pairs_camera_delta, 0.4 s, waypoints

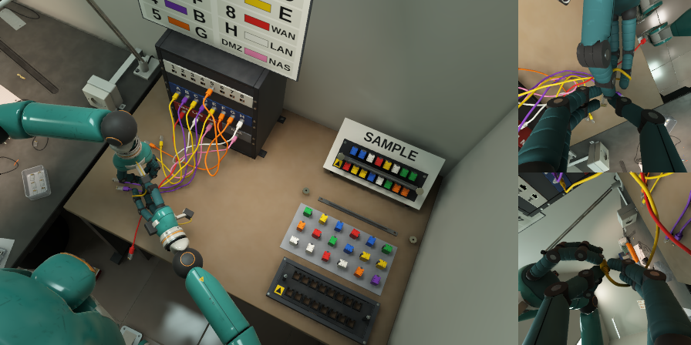R -297 34 1087, -55 -77 33, -37 57 73, 15, tips 0 -11 144, 12 12 144, -12 29 147. L -299 10 1089, -5 43 90, -87 43 -25, 7, tips 0 13 145, 12 -11 146, -12 -13 146. Base. Camera 1171, 3 -43 -90

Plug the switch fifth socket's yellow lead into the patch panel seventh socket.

R: position x=+0 y=+0 z=+0 rotation rx=+0.0 ry=+0.0 rz=+0.1 grip=-15 thumb thumb_x=+0 thumb_y=+18 thumb_z=-6 index index_x=+0 index_y=-22 index_z=-11 middle middle_x=+0 middle_y=+4 middle_z=+0 | L: position x=+0 y=+0 z=+0 rotation rx=+0.0 ry=+0.0 rz=-0.1 grip=-7 thumb thumb_x=+0 thumb_y=-9 thumb_z=-4 index index_x=+0 index_y=+6 index_z=-3 middle middle_x=+0 middle_y=+8 middle_z=-3 | base forward=+0 left=+0 turn_left=+0.0
